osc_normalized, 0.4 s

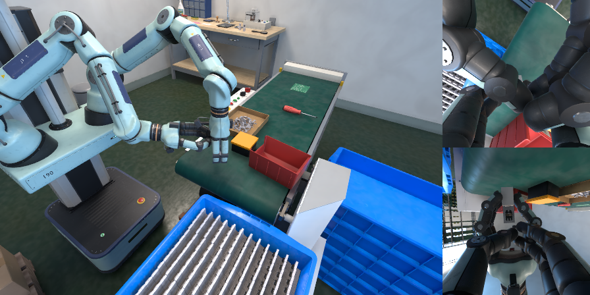R 652 205 911, 77 61 -20, -61 79 7, 0, tips 0 -8 176, 15 9 179, -15 5 176. L 686 210 845, 4 -3 -100, -60 80 -4, 17, tips 0 20 176, 15 -19 178, -15 -20 178. Camera 998 -307 1381, -39 67 -64, 85 53 3

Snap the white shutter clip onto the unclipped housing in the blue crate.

[-0.175, -0.210, -0.031, 0.040, -0.005, -0.040, 1.00, 0.000, 0.000, 0.000, 0.000, 0.000, 0.000, 0.000, 0.000, 0.000, 0.000, 0.000, 0.000, 0.000, 0.000, 0.000, 0.97, 0.000, 0.000, 0.000, 0.000, 0.000, 0.000, 0.000, 0.000, 0.000]
